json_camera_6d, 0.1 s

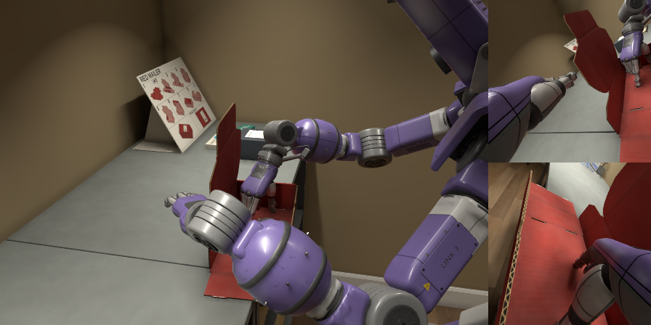R 39 140 1179, -1 93 38, -60 29 -74, 72, tips 15 -13 123, 15 106 124, 6 43 75, -10 40 66. L -88 142 856, -16 69 70, 35 70 -61, 23, tips 59 -99 80, 27 -137 105, 4 -137 115, -17 -133 108. Base. Camera 1385, 0 -93 -37
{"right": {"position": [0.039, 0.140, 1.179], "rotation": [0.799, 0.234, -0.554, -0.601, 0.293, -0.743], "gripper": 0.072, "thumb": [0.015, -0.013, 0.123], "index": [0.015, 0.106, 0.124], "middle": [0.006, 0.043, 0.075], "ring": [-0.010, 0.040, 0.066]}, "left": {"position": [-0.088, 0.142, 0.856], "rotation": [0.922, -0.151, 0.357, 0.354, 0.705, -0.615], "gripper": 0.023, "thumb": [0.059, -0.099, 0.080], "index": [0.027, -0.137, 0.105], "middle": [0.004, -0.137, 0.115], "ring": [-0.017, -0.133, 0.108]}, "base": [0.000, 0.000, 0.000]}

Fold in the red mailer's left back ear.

{"right": {"position": [0.040, 0.143, 1.181], "rotation": [0.799, 0.232, -0.555, -0.601, 0.290, -0.745], "gripper": 0.068, "thumb": [0.016, -0.009, 0.124], "index": [0.015, 0.106, 0.124], "middle": [0.006, 0.043, 0.075], "ring": [-0.010, 0.040, 0.066]}, "left": {"position": [-0.088, 0.142, 0.857], "rotation": [0.922, -0.151, 0.357, 0.354, 0.705, -0.615], "gripper": 0.000, "thumb": [0.039, -0.082, 0.093], "index": [0.029, -0.116, 0.119], "middle": [0.005, -0.041, 0.080], "ring": [-0.010, -0.040, 0.084]}, "base": [0.000, 0.000, 0.000]}
